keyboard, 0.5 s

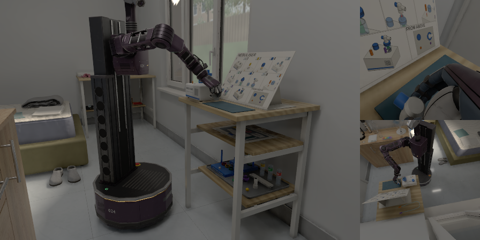R 194 194 1314, 28 91 32, 70 3 -72, 23, tips 13 17 105, 20 53 106, 5 52 106, -8 34 52, -17 33 47. Base. Camera 1024, 0 25 97, 100 1 0

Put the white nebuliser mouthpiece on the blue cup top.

> a2 r104 w8 q6 x15 ring 0 0 -3 little 0 0 -1
